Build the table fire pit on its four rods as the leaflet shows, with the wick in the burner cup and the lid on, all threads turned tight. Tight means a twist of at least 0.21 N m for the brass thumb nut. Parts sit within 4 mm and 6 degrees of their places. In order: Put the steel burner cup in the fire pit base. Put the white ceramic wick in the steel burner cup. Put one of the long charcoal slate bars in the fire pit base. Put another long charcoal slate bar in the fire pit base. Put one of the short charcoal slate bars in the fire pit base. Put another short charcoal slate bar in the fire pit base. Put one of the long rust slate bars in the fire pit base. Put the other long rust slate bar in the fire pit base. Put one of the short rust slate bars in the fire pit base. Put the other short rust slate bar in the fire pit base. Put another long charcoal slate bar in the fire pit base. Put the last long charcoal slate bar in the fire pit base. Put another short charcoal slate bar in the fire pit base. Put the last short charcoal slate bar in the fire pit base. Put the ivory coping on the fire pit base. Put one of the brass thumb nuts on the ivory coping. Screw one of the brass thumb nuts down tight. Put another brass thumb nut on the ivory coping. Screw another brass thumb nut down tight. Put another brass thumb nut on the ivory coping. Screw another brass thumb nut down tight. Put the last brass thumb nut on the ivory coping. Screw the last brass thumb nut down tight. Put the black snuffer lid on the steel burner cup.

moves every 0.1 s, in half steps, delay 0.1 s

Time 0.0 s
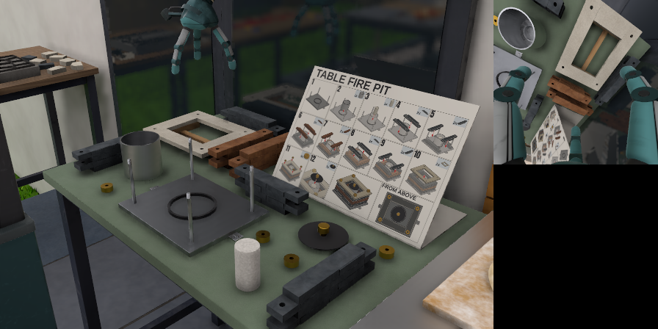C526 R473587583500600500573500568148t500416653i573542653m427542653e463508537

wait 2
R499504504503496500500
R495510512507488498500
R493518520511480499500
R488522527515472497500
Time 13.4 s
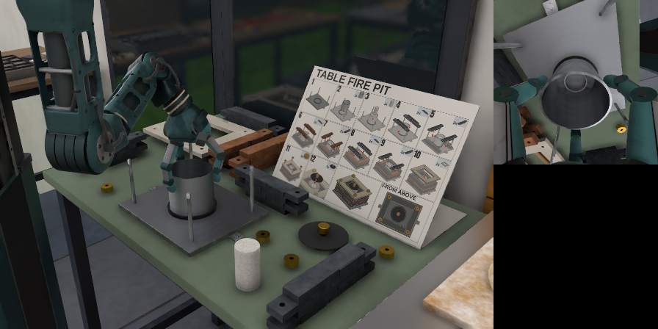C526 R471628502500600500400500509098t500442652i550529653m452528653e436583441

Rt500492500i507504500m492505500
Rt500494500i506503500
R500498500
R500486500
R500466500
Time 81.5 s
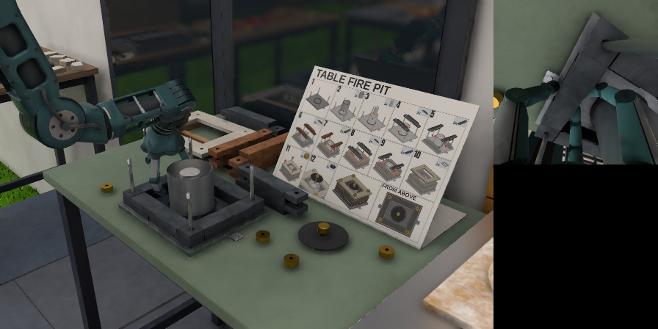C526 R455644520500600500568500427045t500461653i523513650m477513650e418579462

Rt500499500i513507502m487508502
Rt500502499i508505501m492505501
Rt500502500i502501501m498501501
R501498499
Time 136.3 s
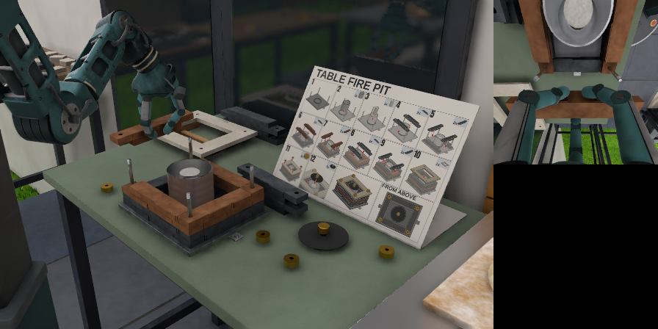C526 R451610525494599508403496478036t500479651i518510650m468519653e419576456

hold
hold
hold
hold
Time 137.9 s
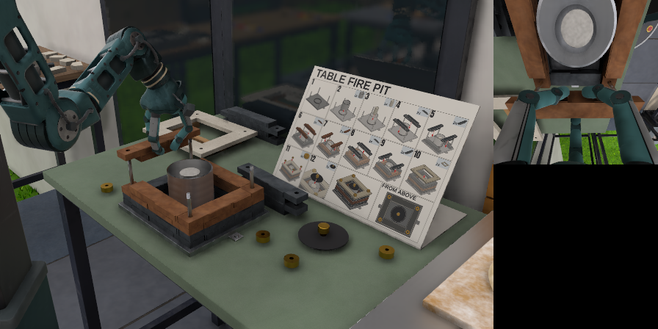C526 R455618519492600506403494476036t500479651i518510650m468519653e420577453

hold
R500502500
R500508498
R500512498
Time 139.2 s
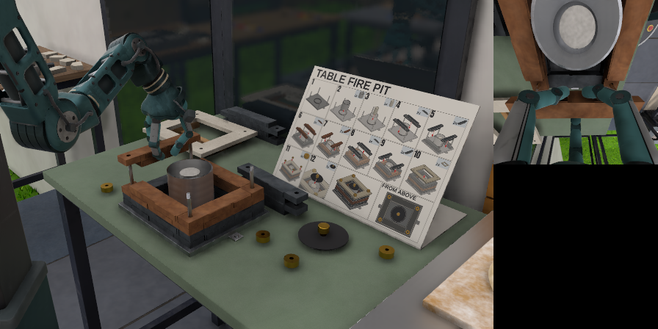C526 R455621519492599506403493476036t500479651i518510650m468519653e419578452

R500508500
hold
hold
hold
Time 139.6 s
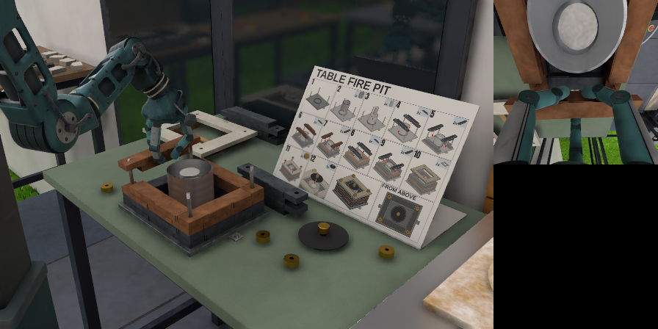C526 R455623519492599506403493476035t500480651i517510650m468519653e419578452

R502498500496502504500
R504496502494502504500
R502496502494500504500
R498496502
R496498500
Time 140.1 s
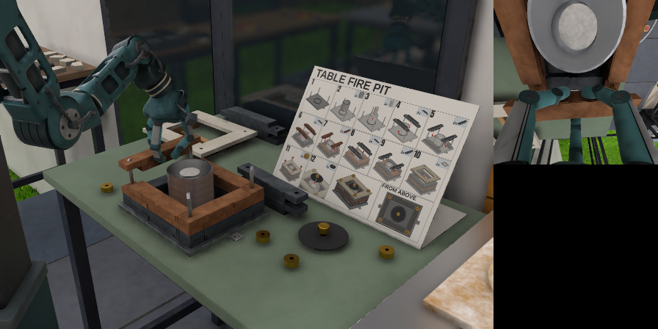C526 R456623520490599503403490477035t500480650i517510650m467519653e420577454

R494498496
R496496494
R500496494
R502496494
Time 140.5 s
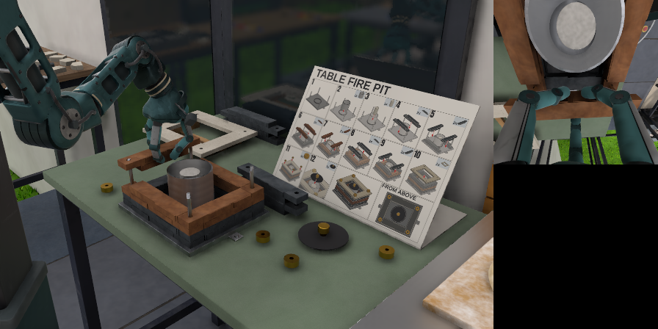C526 R455624519489599502403490477034t500480650i517510650m467519653e420577453

R504496496
R502496498
R500496500t500506497
Ri492496496
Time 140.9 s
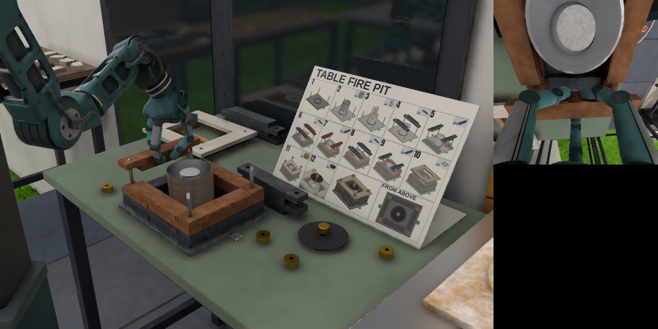C526 R455623519489599502403490477034t500481650i516509650m467519653e420577453

Rm520489493
hold
hold
R498522502
R498546502
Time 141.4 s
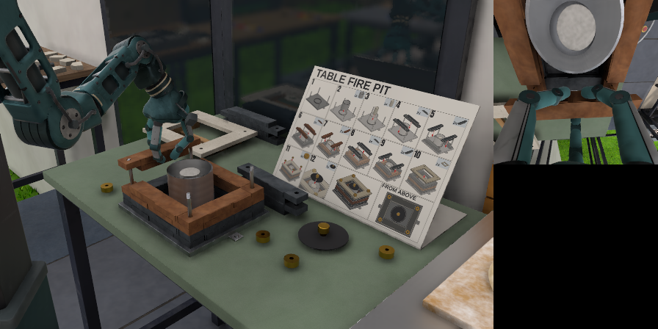C526 R455623519489599502403490477034t500481650i516510650m467519653e420577454

R498552500
R498542502
R498530502
R498524500
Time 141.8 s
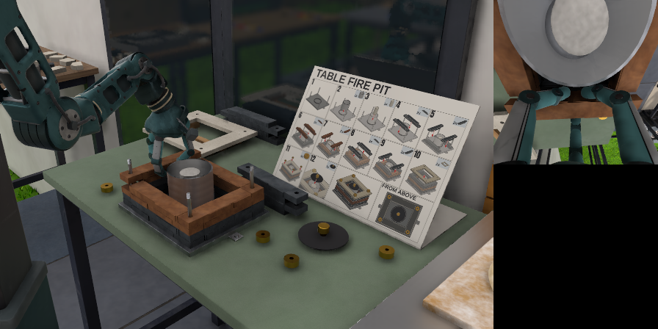C526 R455632519489599502403490477034t500481650i516510650m467519653e420577453

Rt500500499i498499498m515491495
Rt500489501i509505501m506497498
Rt500481503i517510503m500500499
R500496500t500481502i517510503m499501499
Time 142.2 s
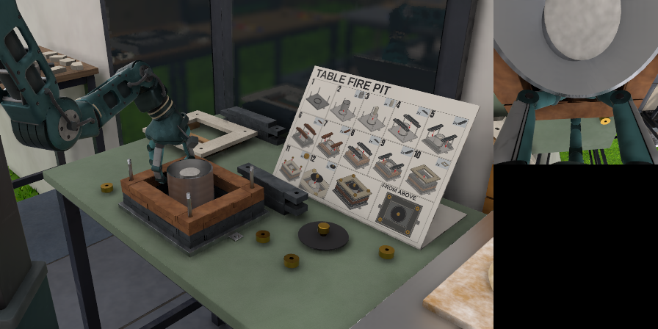C526 R455636519489599502403490477037t500478650i518510649m467519653e420577453

Rt500487501i513508502m498501500
Rt500496500i505503500m498501500
Ri501501500
hold
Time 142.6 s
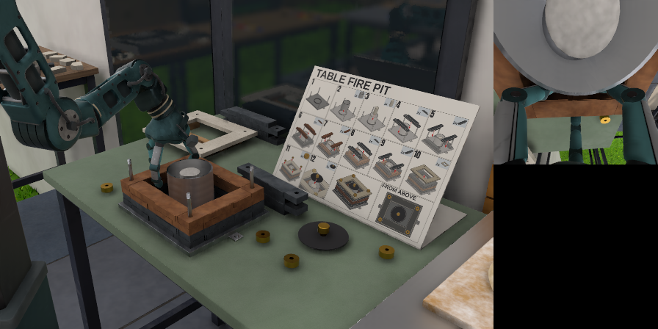C526 R455636520489599502403490477063t500459652i535520653m466519652e420577453

R500496500t500501500
R500478500
R496456502
R480434511502496498500i499500500
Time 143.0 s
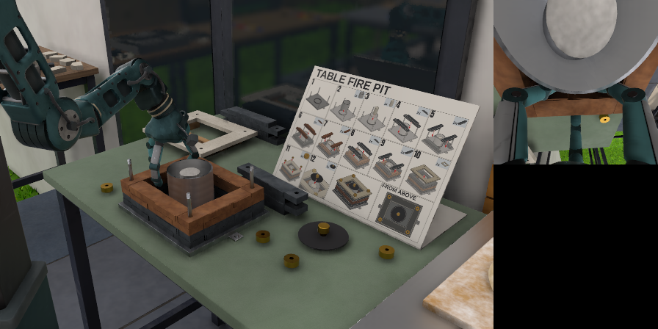C526 R455634520489599502403490477063t500460652i535520652m465520652e420577453

R461426524502492498500t500499500i501500500m499500500
R434438537502486500500
R412460546502482500500
R400480547504480500500
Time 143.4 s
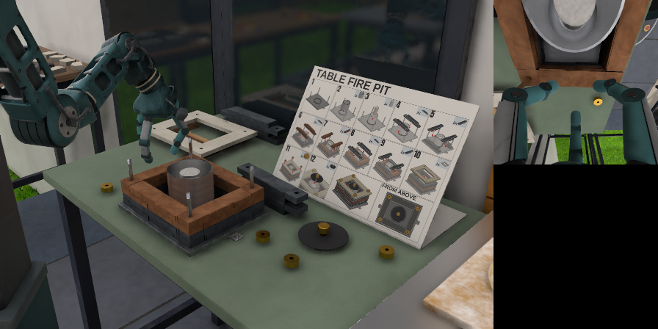C526 R448621524490599504404491472064t500460652i535520652m465520652e418577455

R396490543504480498500
R394496537504480498500
R391498531504480500500
R391500525504482500500
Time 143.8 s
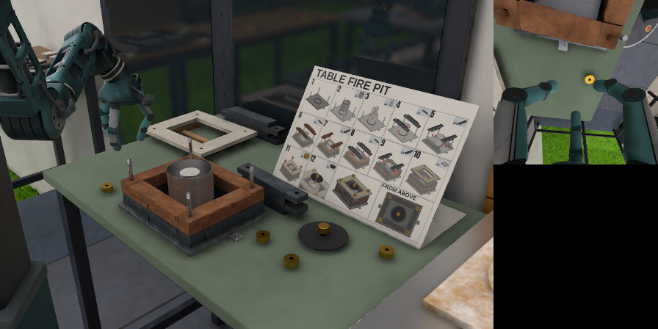C526 R426618533491600504409494458064t500460652i535520652m465520652e411576459

R389500519504482500500
R386502513504480500500
R388504507504480500500
R390516501504482500500
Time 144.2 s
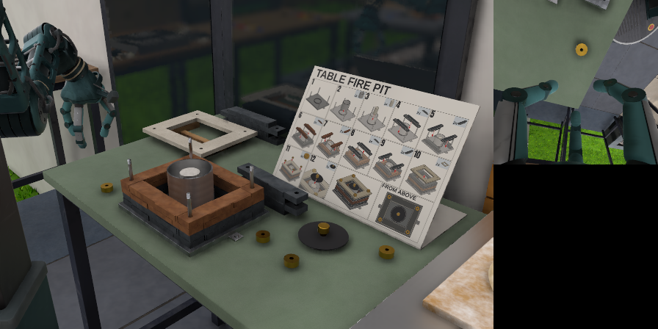C526 R403618537491599506416496446064t500460652i535520652m465520652e403575461

R398526497504484500500
R426540495504488500500
R456544496502492500500
R484532497
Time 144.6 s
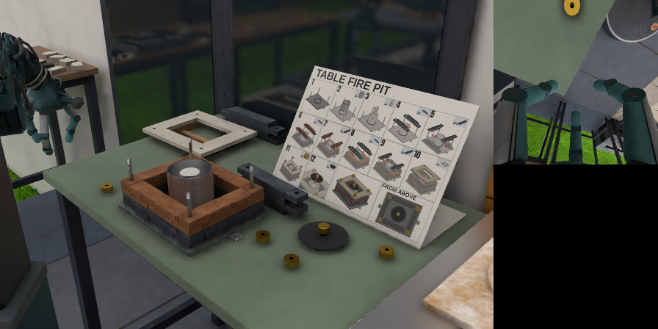C526 R383623537492599508423498437065t500460652i535520652m465520652e396574460

hold
R502500500
hold
hold
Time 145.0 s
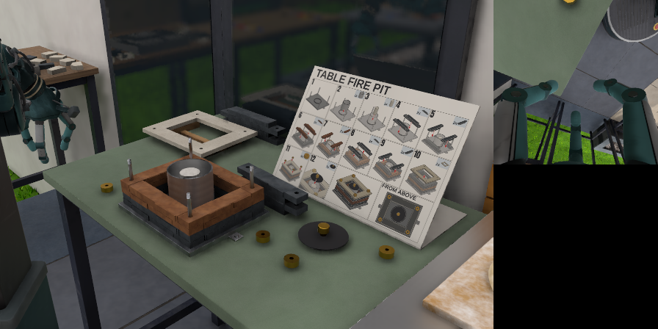C526 R381627537491599508424498435065t500460652i535520652m465520652e395574459

hold
B502500497
B508500490
B516500479
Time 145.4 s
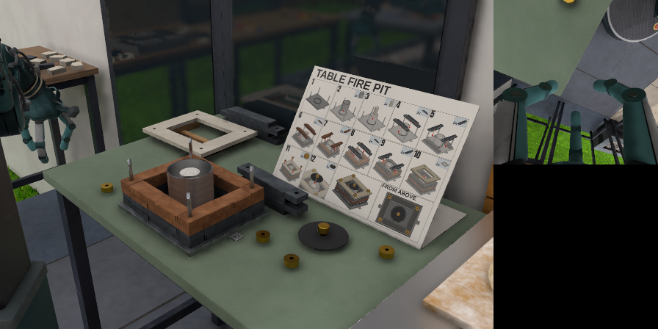C526 R381627537491599508424498435065t500460652i535520652m465520652e395574460

B525499471
R503504508 B534499464
B541499457
B547499448
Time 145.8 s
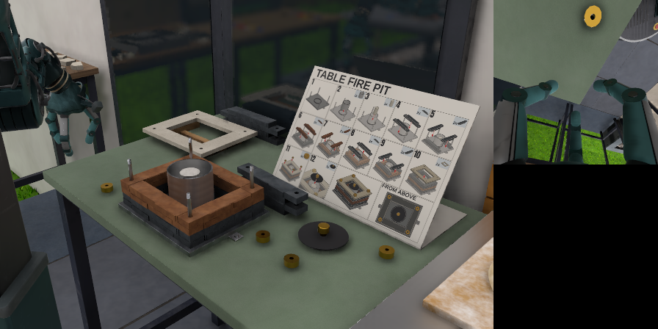C526 R393626546492599509418499443065t500460652i535520652m465520652e402574470

R502502502 B552498438
R504500499 B556498430
B558498425
B559497423
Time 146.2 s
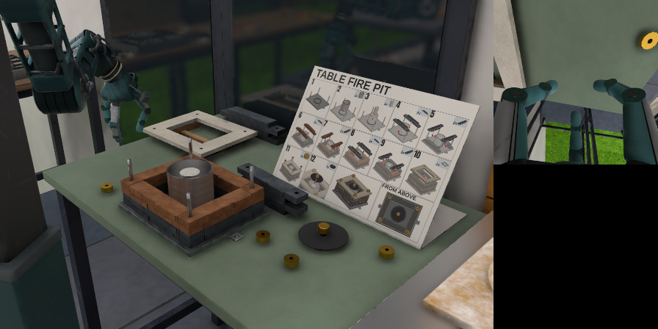C526 R421627567494599510409499458065t500460652i535520652m465520652e417574491

B559497421
R502500499 B557497422
B555497425
B551498429
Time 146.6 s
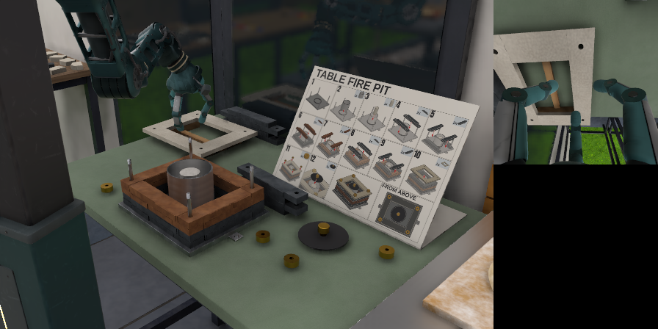C526 R466627586496599511402498483065t500460652i535520652m465520652e439574512

B546498437
B539499445
B533499453
B525499465
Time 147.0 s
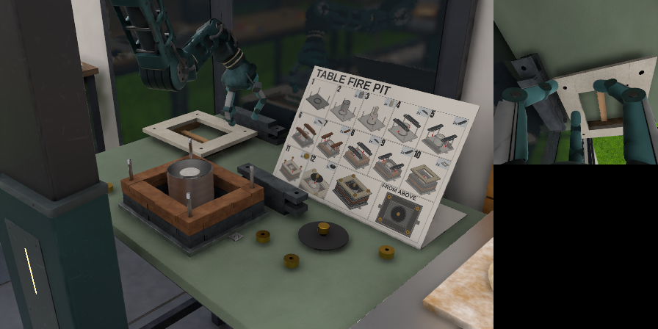C526 R501627592498599511400498501065t500460652i535520652m465520652e461574524

R494496497 B516500476
B507500489
R493498499
hold
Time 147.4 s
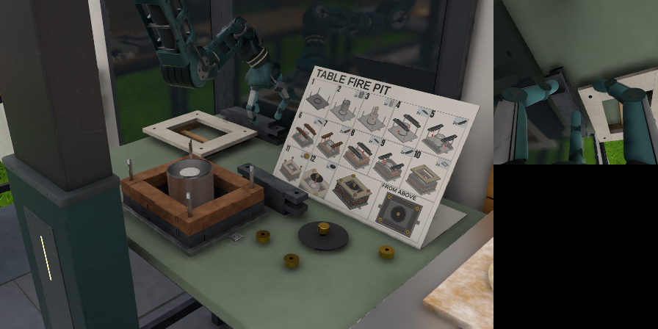C526 R514627593499599511400498508065t500460652i535520652m465520652e469574528

hold
hold
hold
hold
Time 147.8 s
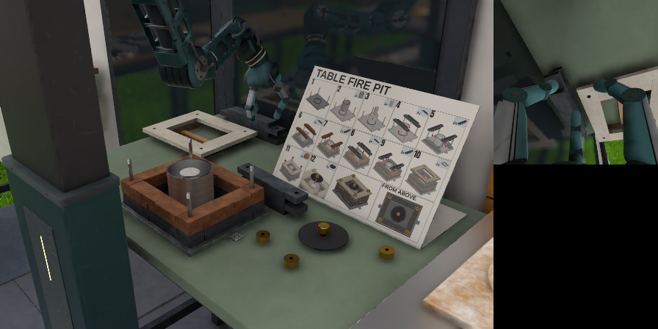C526 R513627592499599512400498508065t500460652i535520652m465520652e469574527

hold
hold
R518492519501514499500
R536488541503528497500
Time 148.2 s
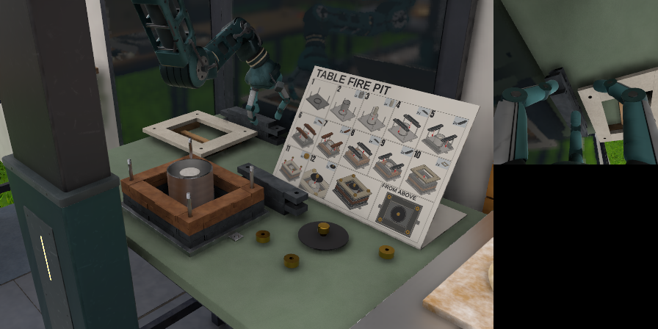C526 R514627592499599512400498509065t500460652i535520652m465520652e469574527

R539490549504532496500
R529498540503530497500
R515498522501518499500
R505496507501508499500
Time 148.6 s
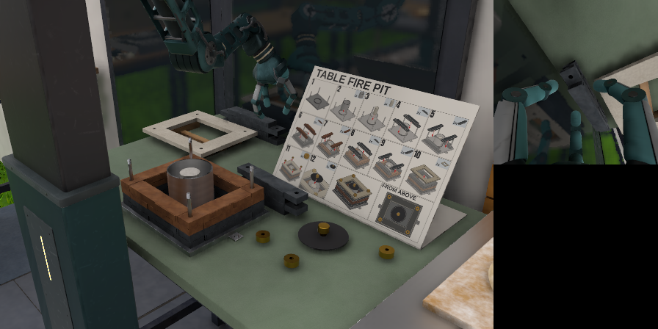C526 R520626601504599513404500528065t500460652i535520652m465520652e474568538

R499498499
R499500499
hold
R500504503500498500500
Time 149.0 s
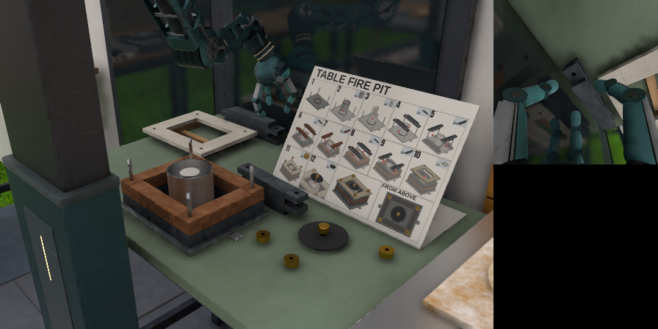C526 R521625602505599514405500532065t500460652i535520652m465520652e474566539

R502520513500496500500
R502536521500494500500
R501544517
R499546510
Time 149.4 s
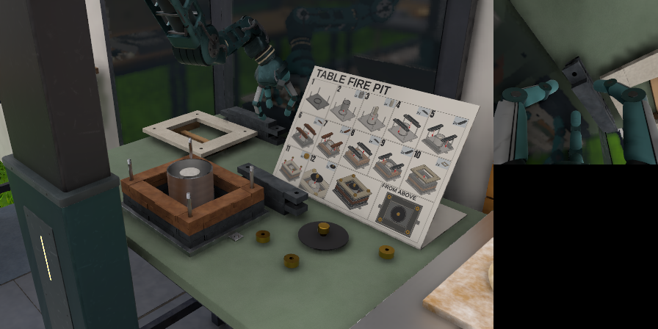C526 R521629604505599514404500530065t500460652i535520652m465520652e475565541

R499548501
R500544500
R499542499
R500538500t500502500i498499500m502499500
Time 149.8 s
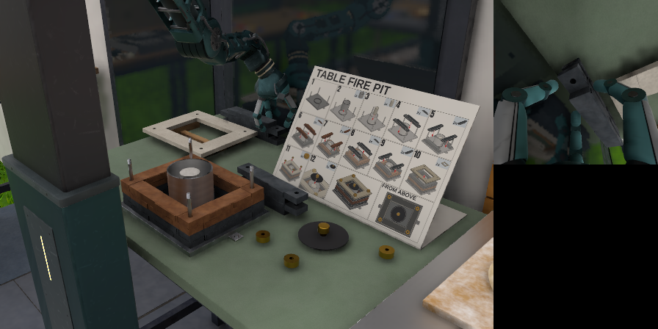C526 R521638605504599514404500529065t500460652i535520652m465520652e476562544

R500532500t500508500i493496500m507496500
R500526500t500512500i490494500m510494500
R499516499t500511500i490494500m510494500
Rt500502499i496498499m504498499
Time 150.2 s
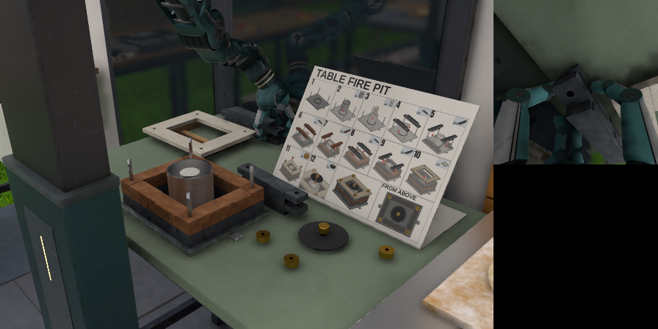C526 R521646605504599514404500529052t500467652i530517652m470517652e478558549

R497502497t500505497i490494496m508495496
Rt500510495i484491493m514492493
Rt500511496i484491493
Rt500511497i482490493m515491494
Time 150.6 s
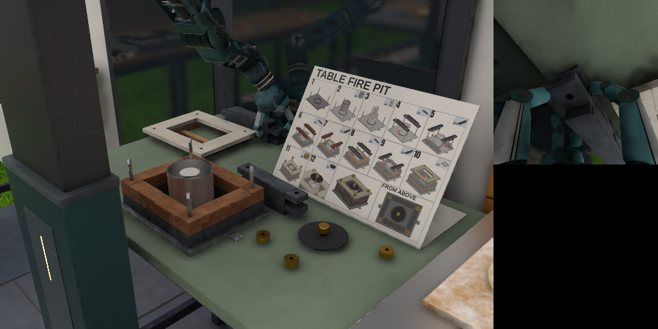C526 R521646605505599514404500529046t500470651i529517652m474515652e478558549

hold
hold
R504500493
R508500485
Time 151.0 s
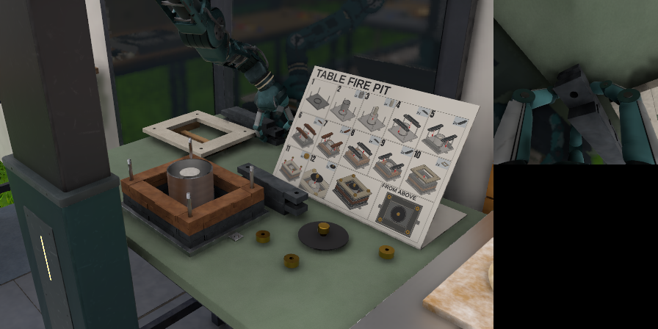C526 R521646605505599514404500529042t500474650i529517652m475515651e478558549

R516500477
R523500469
R527500462500498500500
R529500459
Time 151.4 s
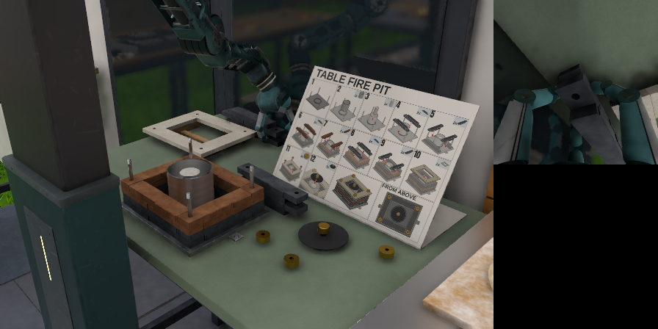C526 R523646602504599514404500529042t500475650i529517652m475514651e478561545

R532502456
R532502456
R529502456
R528502458
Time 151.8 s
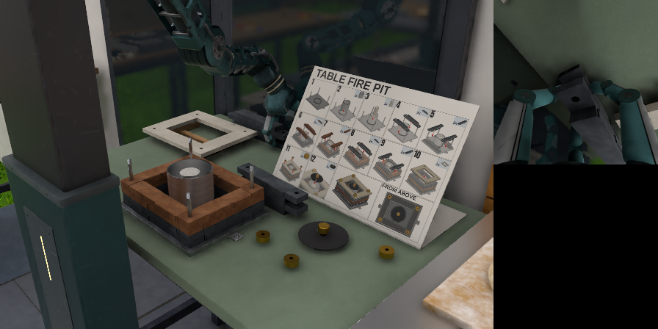C526 R528646595504599514404500529041t500476650i530517652m476514651e478566538

R527502462
R524502468
R521502471
R519502474
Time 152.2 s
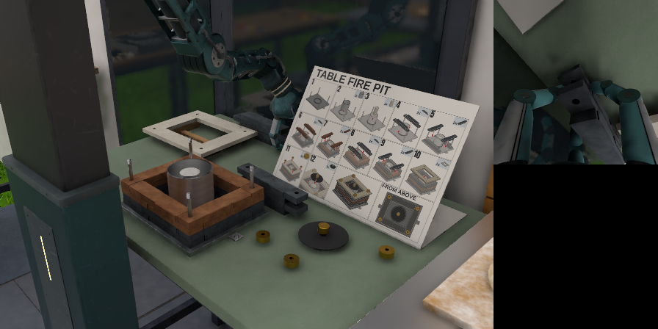C526 R532646589504599514404500529041t500476650i530517652m476514651e479569533

hold
hold
R505502491
hold
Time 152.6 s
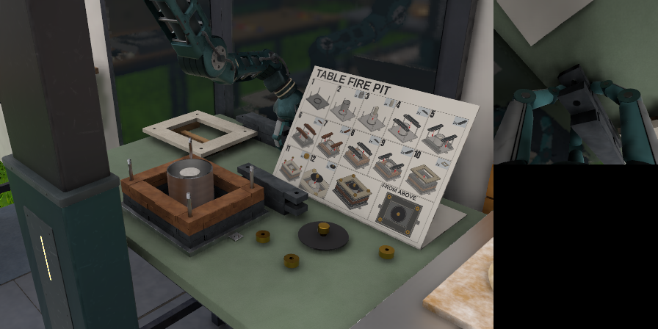C526 R534646587504599514404500529041t500476650i530517652m476514651e479570531

Rt500505498
Rt500500499i487493496m507496497
Rt500490501i498499499m496502500
Rt500484502i505503500m489506501
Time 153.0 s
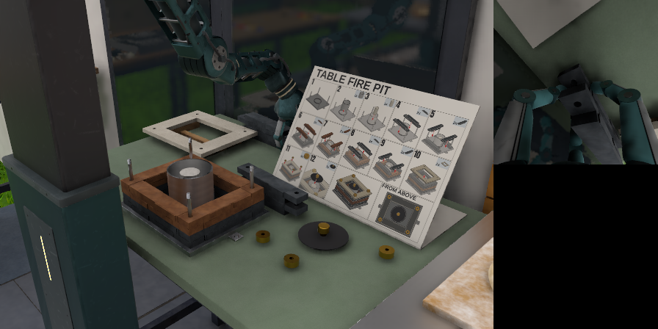C526 R535646586504599514404500529042t500475650i530517652m476514651e480570531

Rt500484502i507504500m488507501
Ri507504500m488507501
Rt500497501m494503501
Rm499501500
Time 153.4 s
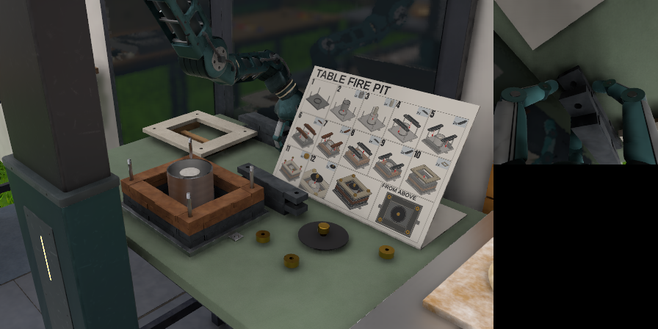C526 R534647586504599514404500529065t500458652i535520652m464521652e479570531

R497498503
R491492513500502500500i502501501
R480484525497502500500
R475476531496502499500i499499500
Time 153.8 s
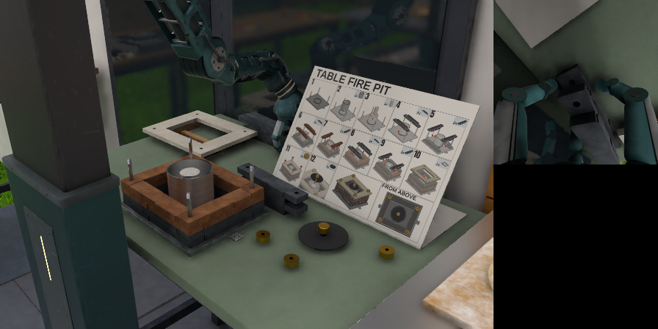C526 R533646587504599514404500529069t500458653i538522652m463521652e479570531

R473476532496502499500
R473476532494504500500
R473478532m501499500
R475484531496502502500
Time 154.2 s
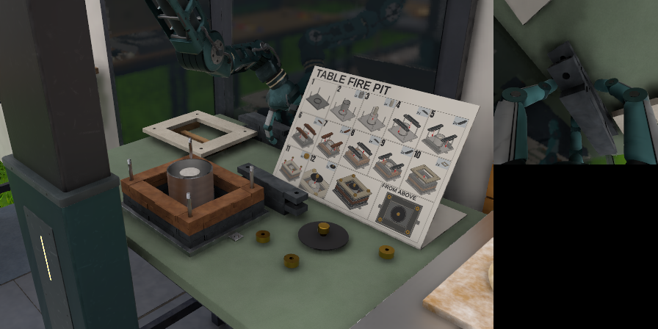C526 R528641593505599511405502531068t500458653i537521652m463521652e478567537

R475488531494502500500
R473494532494502500500
R473498530497504500500
R474500528497502500500
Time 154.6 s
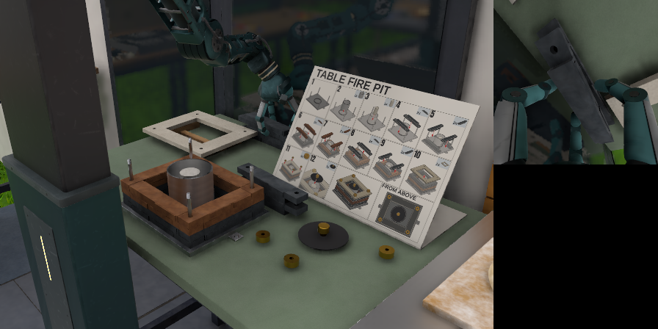C526 R523639600505600507405502532067t500458653i537521652m464521652e477562544

R476500527497502500500
R484500518
hold
hold
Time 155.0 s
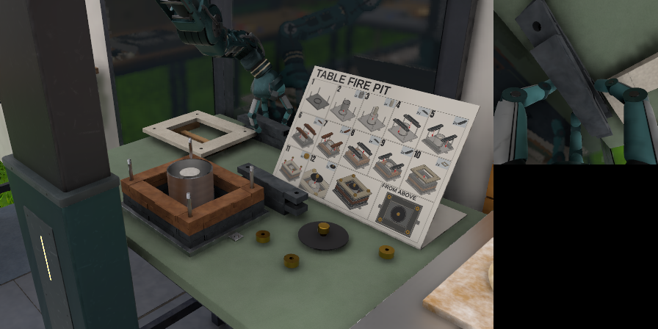C526 R518639605505600505406503534067t500458653i537521652m464521652e476556551

hold
hold
hold
hold
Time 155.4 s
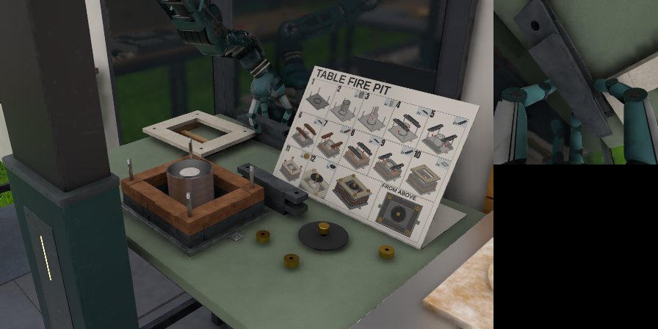C526 R518639605505600505406503534067t500458653i537521652m464521652e476556551

hold
hold
hold
hold
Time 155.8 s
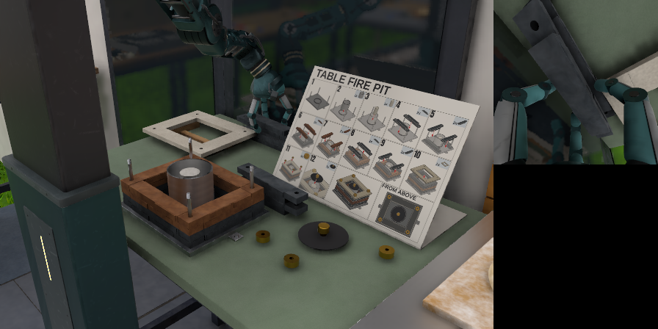C526 R518639605505600505406503534067t500458653i537521652m464521652e476556551

R501500501499502499500t500506500i495497500m505497500
R500500503499504499500t500512500i491495500m510494500
R499500501t500513500i490494500m510494500
R497502497t500508500i490494500m510494500
Rt500502498i498499499m503498498
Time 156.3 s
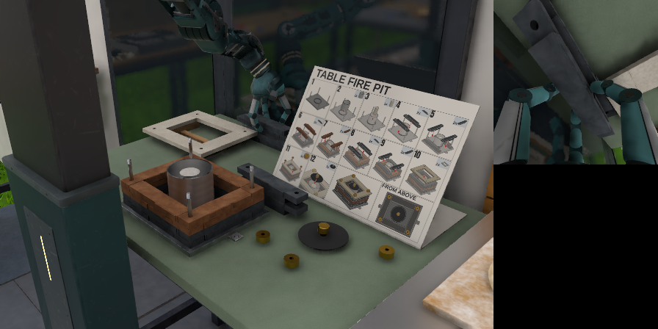C526 R519639605506600505407504536051t500467653i530517652m471517653e477554553

Rt500506496i492495496m508496496
Rt500512495i485492493m514492493
Ri485491494
Rt500511497i483490494m514492495
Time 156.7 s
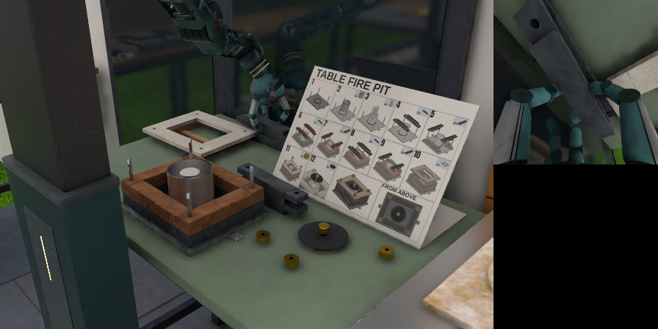C526 R518639605506600505407504536045t500470651i529517652m474515651e477555552

Ri484491494
R500496500t500510497
R500478500
R500456500i483490494
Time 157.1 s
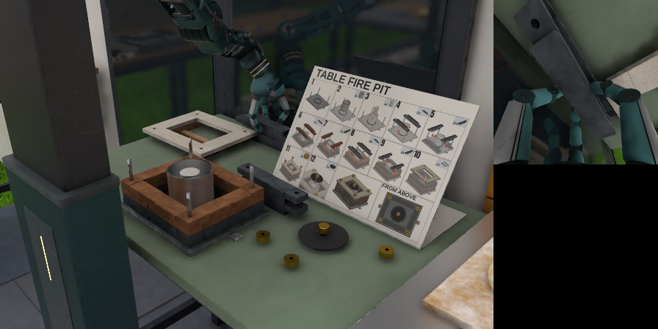C526 R518639605505600504407503536042t500473651i530517652m477513651e477555552

R499424499
R494400492
R488392478i481489493
R480398466
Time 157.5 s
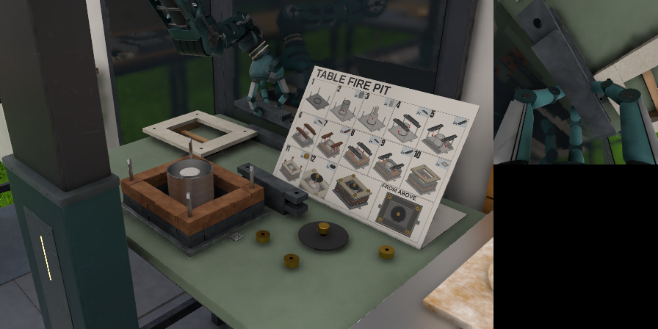C526 R517623604506600505407504536040t500475651i531518653m479512650e474561546

R472420450
R469444445
R472470448
R478484461i481489492
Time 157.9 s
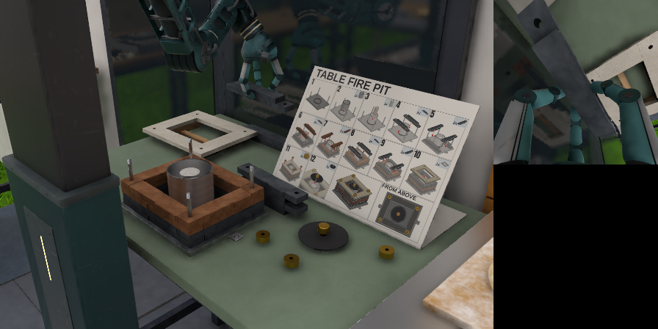C526 R512610595506600505407504536040t500476651i531518653m479512650e470568538

R488494478
hold
Rm509496496
Rm510496496
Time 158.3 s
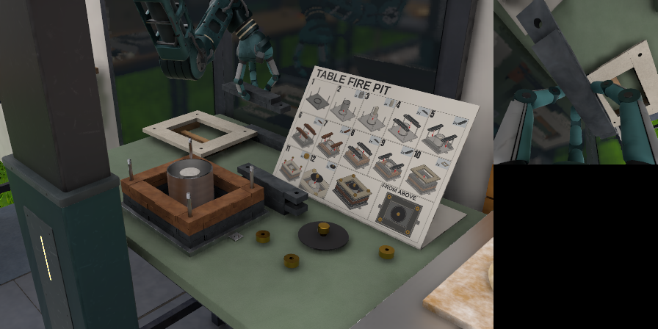C526 R509609589506600505407504536040t500476651i531518653m479512650e468572533

Rm510496496
Rm510496496 B494500501
Rm510496496 B484500504
Rm510496496 B471500507
